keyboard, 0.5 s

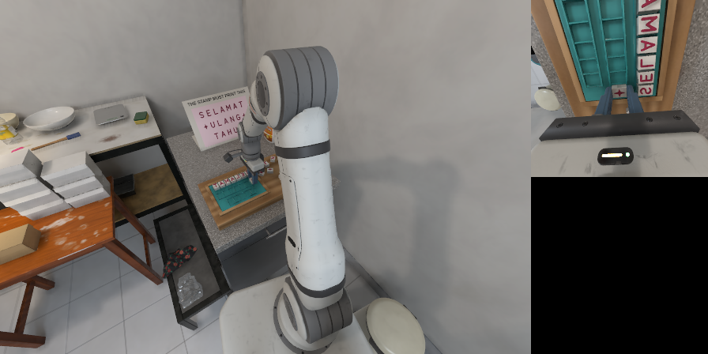R -52 573 547, 0 100 0, -52 -1 85, 25. Base. Head -17 46. Camera 637, 0 72 70, 100 0 0

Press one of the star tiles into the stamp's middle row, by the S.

> r5 z15
